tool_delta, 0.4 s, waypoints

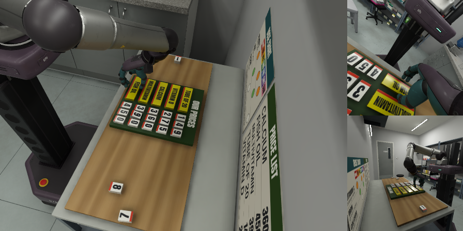R -107 632 626, -1 100 -2, -97 0 24, 42, tips 15 18 124, 24 74 125, 6 74 125, -11 43 56, -22 41 51. Base. Camera 682, 6 79 61, 100 -7 0

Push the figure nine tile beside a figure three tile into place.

R505498478500500515497t500503500i499498500m500498500r501497510l501498508 B500500500
